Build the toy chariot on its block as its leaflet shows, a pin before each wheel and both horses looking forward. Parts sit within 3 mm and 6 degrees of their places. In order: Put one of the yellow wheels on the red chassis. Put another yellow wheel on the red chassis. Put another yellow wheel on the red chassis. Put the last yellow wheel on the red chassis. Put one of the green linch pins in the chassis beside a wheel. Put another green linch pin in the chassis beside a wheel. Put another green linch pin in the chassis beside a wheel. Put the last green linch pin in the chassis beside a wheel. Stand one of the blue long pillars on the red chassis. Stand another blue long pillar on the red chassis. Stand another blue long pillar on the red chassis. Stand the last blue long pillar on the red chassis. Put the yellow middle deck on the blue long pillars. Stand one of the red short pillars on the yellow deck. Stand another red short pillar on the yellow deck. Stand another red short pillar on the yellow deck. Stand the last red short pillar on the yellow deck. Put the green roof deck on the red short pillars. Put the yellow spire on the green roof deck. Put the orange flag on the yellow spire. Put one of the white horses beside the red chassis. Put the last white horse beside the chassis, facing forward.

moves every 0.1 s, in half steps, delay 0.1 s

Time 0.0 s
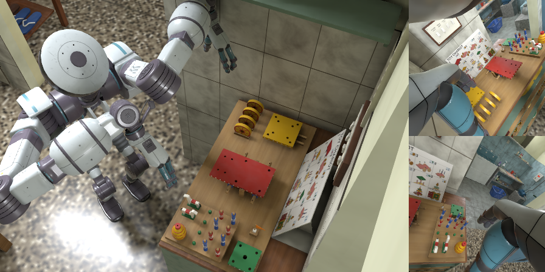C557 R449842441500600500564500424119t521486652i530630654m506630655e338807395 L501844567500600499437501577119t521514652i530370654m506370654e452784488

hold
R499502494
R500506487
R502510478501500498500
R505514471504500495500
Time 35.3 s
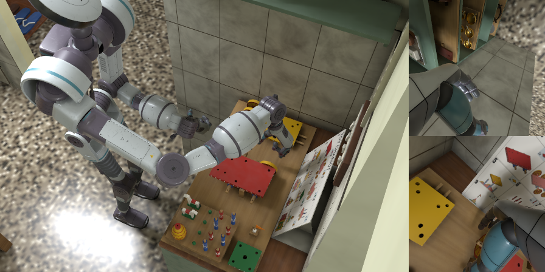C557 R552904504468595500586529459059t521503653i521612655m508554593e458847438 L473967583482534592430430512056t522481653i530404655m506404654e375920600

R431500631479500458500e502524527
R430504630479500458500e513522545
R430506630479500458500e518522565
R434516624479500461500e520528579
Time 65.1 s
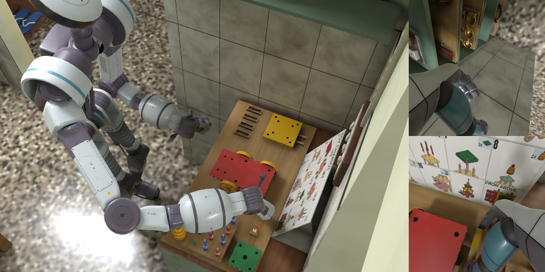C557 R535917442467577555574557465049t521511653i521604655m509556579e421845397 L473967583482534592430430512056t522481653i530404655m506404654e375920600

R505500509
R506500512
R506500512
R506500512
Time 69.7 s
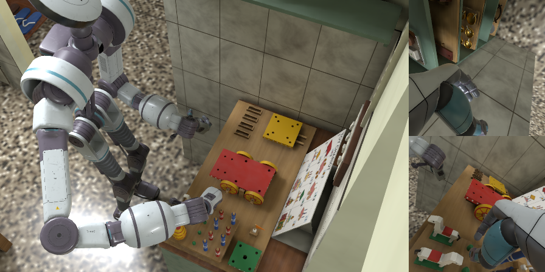C557 R491915435501600499556500583010t522536653i523580654m509554593e374839378 L473967583482534592430430512056t522481653i530404655m506404654e375920600

hold
hold
hold
R502514501502500501500
R502528501504498501500
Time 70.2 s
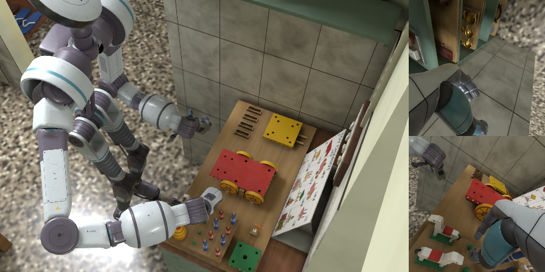C557 R491915435500600499556500583011t522536653i523580655m509555593e374840378 L473967583482534592430430512056t522481653i530404655m506404654e375920600

R500532500
R501520498t500501500i500499500
R500508500t500504500i500496500
R499504502
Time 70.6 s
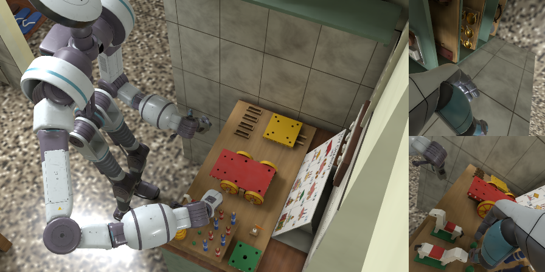C557 R492920435500600501555499584011t522536653i523580655m509555593e375842379 L473967583482534592430430512056t522481653i530404655m506404654e375920600

Rt500504500i501496500
Rt500504500i501496500
Ri500496500
Rt500504500i500496500
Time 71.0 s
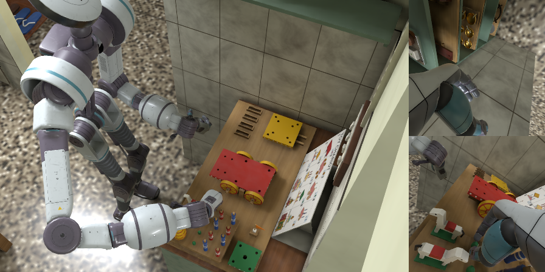C557 R492920435500600501555499584003t522541653i524575655m509555593e375842379 L473967583482534592430430512056t522481653i530404655m506404654e375920600

Rt500499500i499500500
Rt500504499i501496499m500500499
Rt500508497i501492497m500499496
Rt501512496i502489496
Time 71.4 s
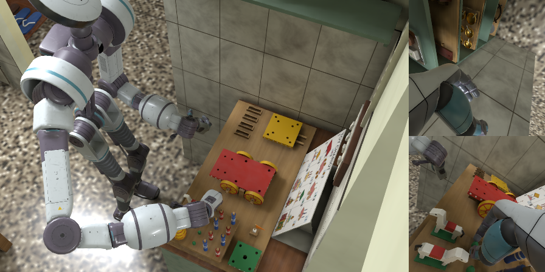C557 R492920435500600501555499584002t522541653i524574655m509555593e375842379 L473967583482534592430430512056t522481653i530404655m506404654e375920600

Rm500500496
R500492500i502490497m500500496
R500470500m500500496e501482493
R500446500500504500500m500500496
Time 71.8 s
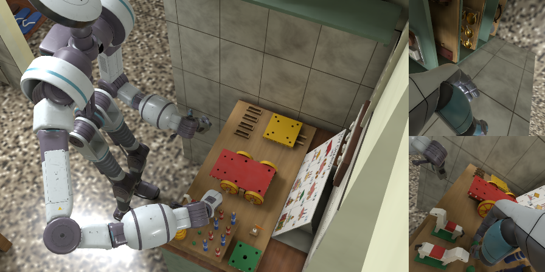C557 R492919435500600501555499584000t521544652i525572654m509554587e375841378 L473967583482534592430430512056t522481653i530404655m506404654e375920600

R503444502500522500500m500500496
R505454509501542498500
R513468515504556498500m500500496
R519474525505562496500
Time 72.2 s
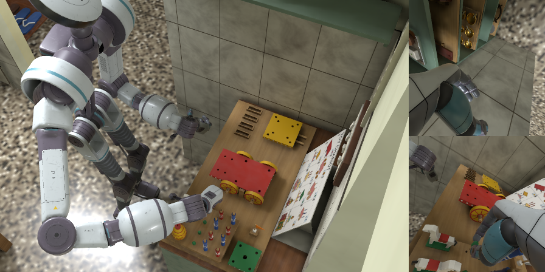C557 R492909436500600501570499571000t521544652i525572654m509554582e371836376 L473967583482534592430430512056t522481653i530404655m506404654e375920600

R522484530502564497500e485532509
R524490531502564497500t503510498m500502498e491560518
R526496532502566497500e503566522
R527496534502566494500e518562526
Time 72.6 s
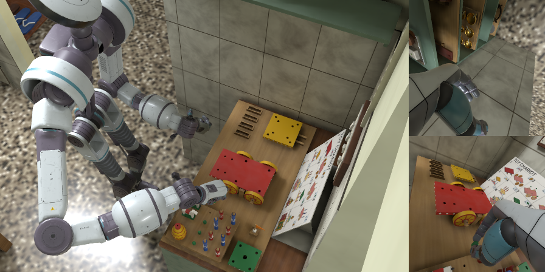C557 R497906442502600504594497533000t521543653i525572654m509555579e370845379 L473967583482534592430430512056t522481653i530404655m506404654e375920600

R529494535502568494500
R527500536501568496500
R527502536501568496500
R529502535501568496500
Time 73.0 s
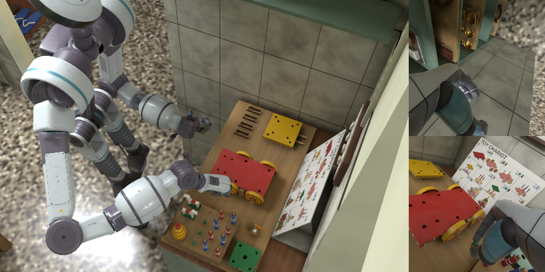C557 R503905448506600504599494486000t522543653i525572654m509556578e377858386 L473967583482534592430430512056t522481653i530404655m506404654e375920600

R526502532500564497500e567572557
R522504530500556500500
R517508523498536499500
R511512519497518500500
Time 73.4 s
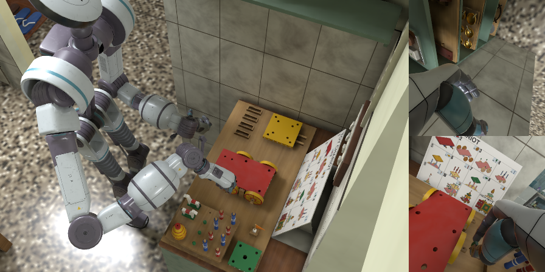C557 R508905454510599503585493447000t522543653i525572654m509556578e389871397 L473967583482534592430430512056t522481653i530404655m506404654e375920600

R503512510
hold
hold
hold
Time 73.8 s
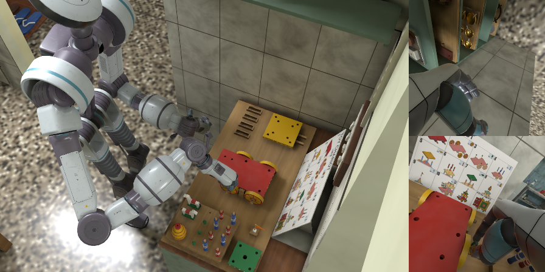C557 R509907456510600501582493444000t522543653i525572654m509556578e390872399 L473967583482534592430430512056t522481653i530404655m506404654e375920600

R501504498
R500506497
R498508499
R498508499
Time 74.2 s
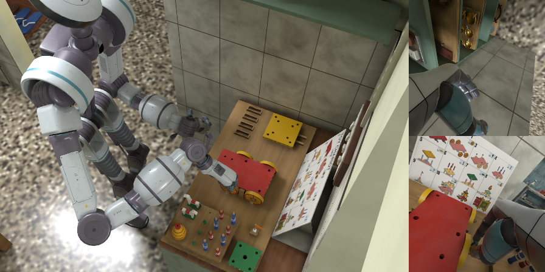C557 R508908456510600501582493444000t522543653i525572654m509556578e390873399 L473967583482534592430430512056t522481653i530404655m506404654e375920600

R500510500
R500510500
hold
hold
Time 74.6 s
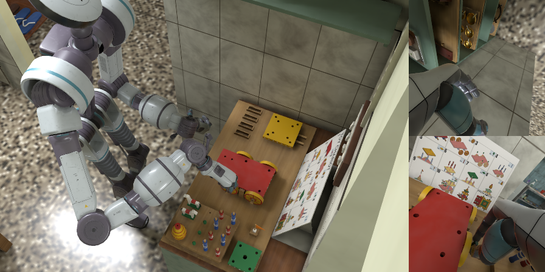C557 R508910456510600501582493444000t522543653i525572654m509556578e390873399 L473967583482534592430430512056t522481653i530404655m506404654e375920600

hold
R500502500t504511497i501490497
R500504500
R500508500
R500508500
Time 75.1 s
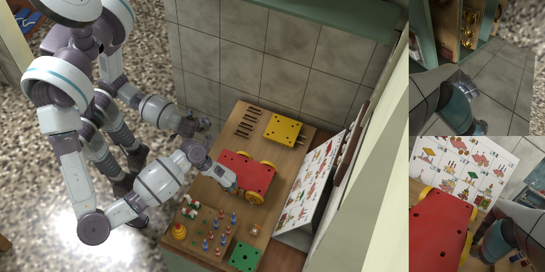C557 R508910456510600501582493444000t522544653i524572655m509556578e389873399 L473967583482534592430430512056t522481653i530404655m506404654e375920600

R500510500
R500510500
R500512500
R500510500
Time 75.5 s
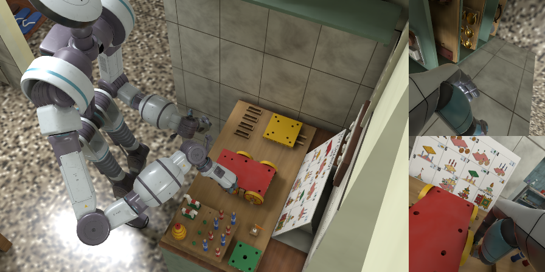C557 R508912455510600501582493444000t523544653i524572655m509556578e389874399 L473967583482534592430430512056t522481653i530404655m506404654e375920600

R500508500
hold
hold
hold
